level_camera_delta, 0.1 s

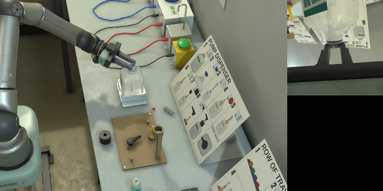R -13 1354 1342, 89 24 -37, 39 -1 92, 22. Base. Camera 1529, 2 75 66, 100 -3 0

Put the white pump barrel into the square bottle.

R500501500500500501518
